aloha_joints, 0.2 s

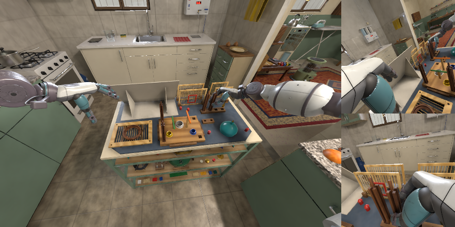R joints 96 77 -92 90 126 -24 4, 744 -459 108, 7 64 -77, 99 -11 0, 18, tips 22 37 154, 29 74 156, 6 76 155. L joints 115 72 -91 122 90 -36 10, 646 181 280, 8 -29 -95, -72 65 -25, 119, tips 21 14 152, 30 -130 154, 6 -130 154. Torso joints 451. Base. Head -14 46. Camera 209 -19 629, 68 -16 -72, -24 -97 0
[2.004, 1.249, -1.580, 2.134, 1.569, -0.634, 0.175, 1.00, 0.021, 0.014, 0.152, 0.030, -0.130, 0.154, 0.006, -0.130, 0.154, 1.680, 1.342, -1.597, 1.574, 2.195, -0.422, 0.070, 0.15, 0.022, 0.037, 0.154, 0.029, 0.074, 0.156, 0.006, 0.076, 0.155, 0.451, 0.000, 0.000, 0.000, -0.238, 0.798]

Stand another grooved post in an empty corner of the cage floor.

[2.004, 1.249, -1.580, 2.135, 1.569, -0.634, 0.175, 1.00, 0.021, 0.014, 0.152, 0.030, -0.130, 0.154, 0.006, -0.130, 0.154, 1.680, 1.342, -1.597, 1.575, 2.195, -0.422, 0.070, 0.02, 0.021, 0.039, 0.153, 0.029, 0.071, 0.155, 0.006, 0.073, 0.154, 0.451, 0.000, 0.000, 0.000, -0.238, 0.798]
